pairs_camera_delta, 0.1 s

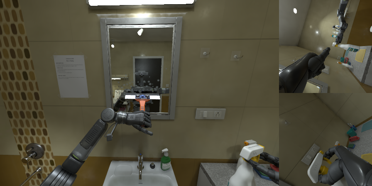R 446 248 355, -29 -19 94, 96 -6 28, 56, tips 13 9 124, 23 79 126, 5 81 126, -10 43 56, -22 42 51. L 55 184 499, 72 52 46, -69 44 57, 0, tips 69 -93 79, 22 -44 73, 5 -39 68, -11 -38 68, -29 -47 78. Base. Head 18 11. Camera 1543, 0 -98 -20

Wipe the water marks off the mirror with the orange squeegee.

R: position x=+0 y=-2 z=-1 rotation rx=+0.0 ry=-0.1 rz=+0.3 grip=-15 thumb thumb_x=+8 thumb_y=+17 thumb_z=-1 index index_x=+0 index_y=-5 index_z=+0 middle middle_x=+0 middle_y=-9 middle_z=-2 ring ring_x=+0 ring_y=+0 ring_z=+0 little little_x=+0 little_y=+0 little_z=+0 | L: position x=-22 y=-53 z=-10 rotation rx=+0.3 ry=+0.0 rz=+0.0 thumb thumb_x=-5 thumb_y=-3 thumb_z=+0 index index_x=+0 index_y=-1 index_z=-4 middle middle_x=+0 middle_y=-2 middle_z=-5 ring ring_x=+0 ring_y=+0 ring_z=-4 little little_x=+0 little_y=+1 little_z=-2 | base forward=+0 left=+0 turn_left=+0.0
